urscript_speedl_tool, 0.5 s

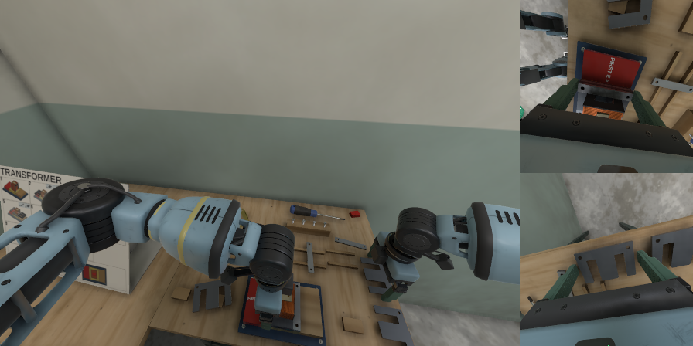R 333 542 233, 1 100 0, -16 0 -99, 106. L 22 508 165, 0 100 0, 16 0 99, 95. Head 0 38. Camera 565, 0 62 79, 100 0 0

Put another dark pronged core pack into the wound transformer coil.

speedl(in_tool([-0.004, 0.003, -0.021, 0.00, 0.00, 0.00]), a=5) # right
rq_move(58) # right
speedl(in_tool([0.007, 0.003, -0.015, 0.01, 0.00, 0.00]), a=5) # left
rq_move(9) # left
set_head([0.00, 0.00])
